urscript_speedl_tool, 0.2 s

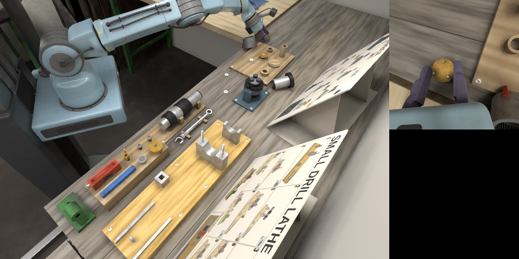R 305 613 1008, 68 72 -14, -21 0 -98, 38. Base. Camera 636, -2 78 62, 100 2 0

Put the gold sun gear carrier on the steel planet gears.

speedl(in_tool([0.000, 0.000, 0.000, 0.00, 0.00, 0.00]), a=5)
rq_move(144)
set_base([0.000, 0.000, 0.00])
